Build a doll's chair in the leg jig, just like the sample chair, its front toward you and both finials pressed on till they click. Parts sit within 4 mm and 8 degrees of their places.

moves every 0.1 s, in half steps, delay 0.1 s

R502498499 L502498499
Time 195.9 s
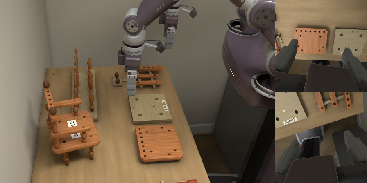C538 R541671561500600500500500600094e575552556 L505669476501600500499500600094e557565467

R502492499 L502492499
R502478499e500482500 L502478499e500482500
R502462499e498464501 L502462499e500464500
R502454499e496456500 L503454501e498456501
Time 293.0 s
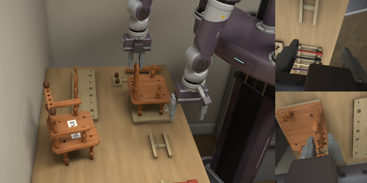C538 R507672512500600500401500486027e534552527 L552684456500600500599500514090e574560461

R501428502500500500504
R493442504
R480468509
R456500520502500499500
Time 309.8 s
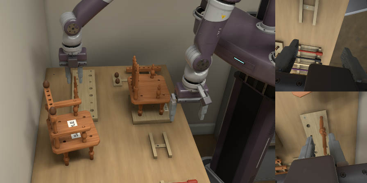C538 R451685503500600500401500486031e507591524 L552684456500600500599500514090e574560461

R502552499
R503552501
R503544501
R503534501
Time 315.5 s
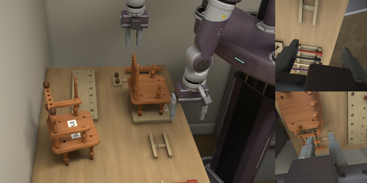C538 R503659528499600500401499486030e541544541 L552684456500600500599500514090e573560461

R417540478
R400550473
R398552472
R396554473
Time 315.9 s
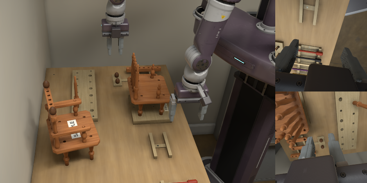C538 R484667523501600500401501485030e528553537 L552684456500600500599500514090e573560461

R396554473
R398554472
R403550474
R417542478
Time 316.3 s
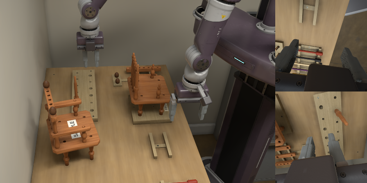C538 R462679518501600500401501486030e513572533 L552684456500600500599500514090e574560461

R435532481
R457522487
R477512492
R491504496
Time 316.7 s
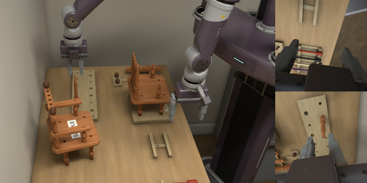C538 R450685515501600500401501486030e506588531 L552684456500600500599500514090e574560461

hold
hold
hold
R503518501
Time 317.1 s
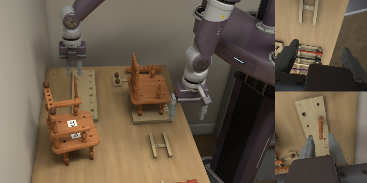C538 R449686515500600500401500486030e505589531 L552684456500600500599500514090e574560461

R504538503
R504550503
R503550501
R504544500
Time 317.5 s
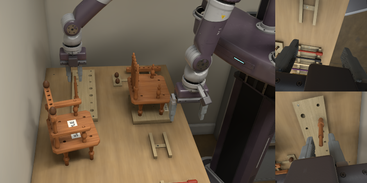C538 R449694515500600500401500486030e504595531 L552684456500600500599500514090e574560461

R504534500
R502520499
R502508499500500500470
hold
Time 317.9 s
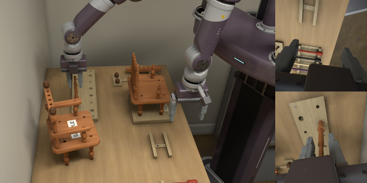C538 R449700515500600500401500486028e504601530 L552684456500600500599500514090e574560461

hold
hold
R503494501
R503476501
R504454500
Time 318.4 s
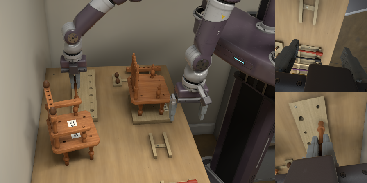C538 R449700515500600500401500486010e503601530 L552684456500600500599500514090e574560461

R515434506
R529424511
R555424525
R582432537
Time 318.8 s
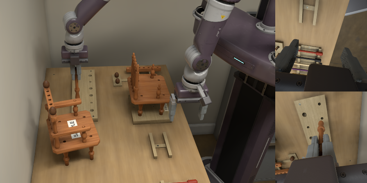C538 R451689516499600500401499486010e506589531 L552684456500600500599500514090e574560461

R598436544
R601438547
R604438548
R605444545
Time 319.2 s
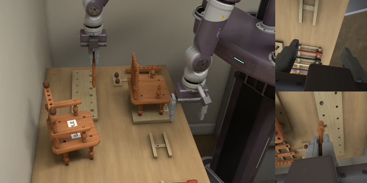C538 R469675524499600500401499486010e517566536 L552684456500600500599500514090e574560461

R612456541
R612472534
R600490524e544458510 Le502500499
R584502515
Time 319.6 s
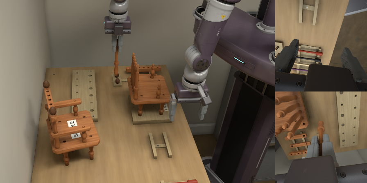C538 R491666532499600500401499486010e531551542 L552684456500600500599500514090e573560461

R558514509
R532520505
R513512502
R505504502
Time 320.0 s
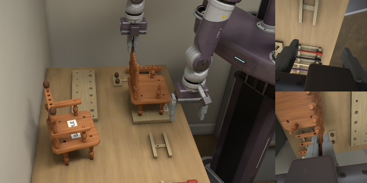C538 R503669534500600500401500486010e534549542 L552684456500600500599500514090e574560461

hold
hold
hold
R503502501
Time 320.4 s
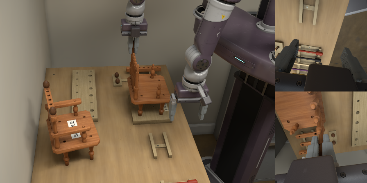C538 R504670534500600500401500486010e534549542 L552684456500600500599500514090e574560461

R503506501
R503508501
R503508501
R503506501
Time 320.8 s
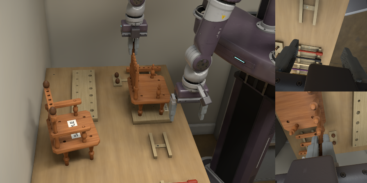C538 R504671535500600500401500486010e533550542 L552684456500600500599500514090e574560461

R503504501
R503504501
R503506501
R503508501
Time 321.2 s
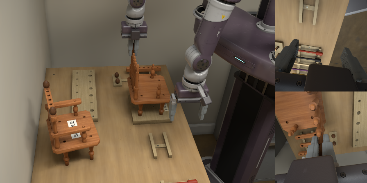C538 R504672535500600500401500485010e532551541 L552684456500600500599500514090e574560461

R502510499
hold
hold
hold
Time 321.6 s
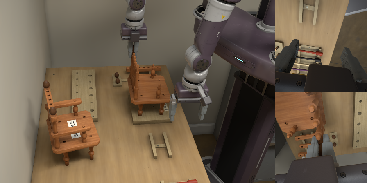C538 R504675535500600500401500486010e531552541 L552684456500600500599500514090e574560461

R503498501500500500516
hold
hold
hold
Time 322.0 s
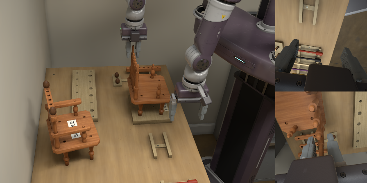C538 R504674535500600500401500486026e531552541 L552684456500600500599500514090e574560461

R503494501
R503476501
R503454501
R504434500
R505422502500502500516
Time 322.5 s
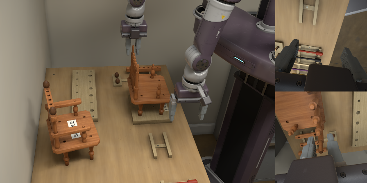C538 R504670535500600500401500486026e534549542 L552684456500600500599500514090e574560461

R511436517500506500500
R519460535500514500500
R531482565500528500500
R542498589500540500500
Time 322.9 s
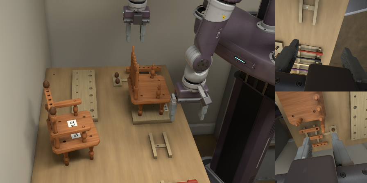C538 R506657538500600500400499490042e544541546 L552684456500600500599500514090e574560461

R549522589502550499500
R549544571502558499500
R541570546502566499500
R536592528502572499500
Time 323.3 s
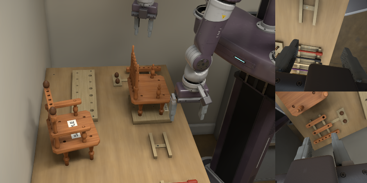C538 R515661555499600499403500524042e546541554 L552684456500600500599500514090e574560461

R532602517502574499500
R532604512502574499500 L502500499
R532604512503574501500e419592515 Le502500499
R534604511501572502500e419600519
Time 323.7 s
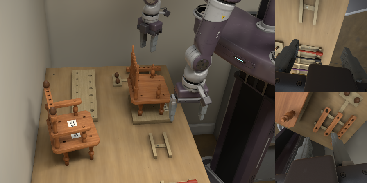C538 R521682559501600500429501570042e531555558 L552684456500600500599500514090e574560461

R533602509501570502500
R528598510501564502500
R523590508501550502500
R518580504501532502500
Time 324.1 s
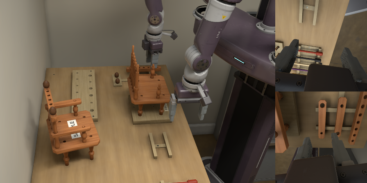C538 R527704562501600500470500596042e518577562 L552684456500600500599500514090e574561461

R510558501501516502500
R507538501
R503518501
hold
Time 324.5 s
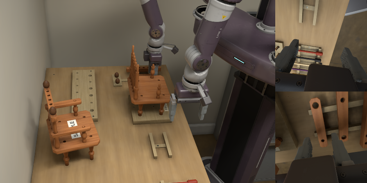C538 R529717562500600500485500599042e514591564 L552684456500600500599500514090e574561461

hold
hold
R506516499
R508534502
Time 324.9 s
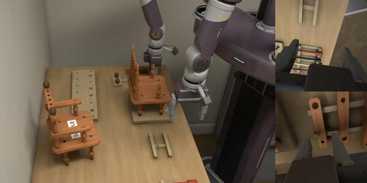C538 R529718562500600500485500599042e514592564 L552684456500600500599500514090e574561461

R508540502
R505534502
R504522500
R502510499500502500460
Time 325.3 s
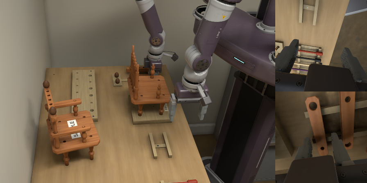C538 R530726563500600500485500599042e513600565 L552684456500600500599500514090e574561461

R502500499500502500460
R502498499500500500475
hold
R502494499
